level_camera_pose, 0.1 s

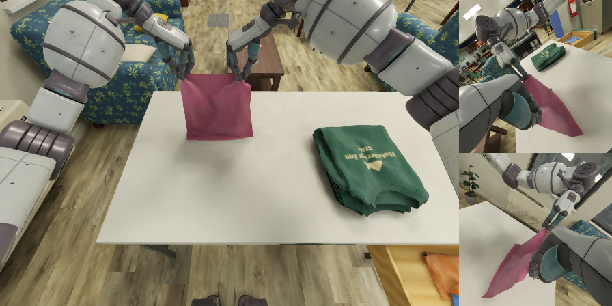R 40 362 588, -1 100 0, -100 -1 1, 0, tips 22 47 154, 31 64 155, 6 61 155. L -165 357 582, 3 100 0, -100 3 0, 0, tips 21 -48 154, 30 -60 154, 6 -61 155. Base. Head 0 55. Camera 1426, 0 82 57, 100 0 0
R510591397499600500400499501000t500500500i500500500m500500500 L459589396503600500400503500000t500500500i500500500m500500500 B500500500 E500500

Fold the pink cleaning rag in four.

R515585399499600499400499504000t502521493i498486494m500494497 L464584399503600500400503503000t502481493i499510496m501507496 E500499
